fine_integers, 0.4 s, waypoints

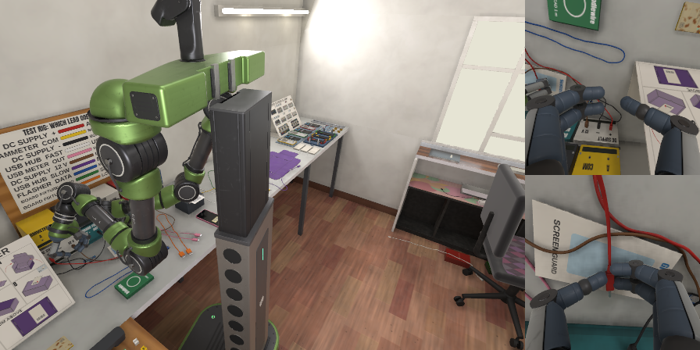R 497 -20 810, 3 4 -100, -1 100 4, 4, tips 0 -14 128, 12 6 129, -12 7 131. L 470 222 981, 0 0 -100, 19 98 0, 19, tips 0 19 129, 12 -18 130, -12 -17 130. Base. Camera -409 699 1757, 28 -82 -50, -94 -33 2
49731,-1973,80979,-138,31135,626,370,0,-1445,12802,1152,575,12916,-1151,696,13098,47049,22156,98086,-2952,-31265,-31,1907,0,1855,12943,1151,-1801,13035,-1152,-1723,13036,0,0,0

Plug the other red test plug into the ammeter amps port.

49647,-2011,80621,-140,31144,608,1860,0,-1963,12980,1151,1828,13058,-1152,1835,13054,47184,22095,98113,-2951,-31263,-28,2054,0,1955,12943,1151,-1813,13045,-1152,-1823,13036,-2,-1,0
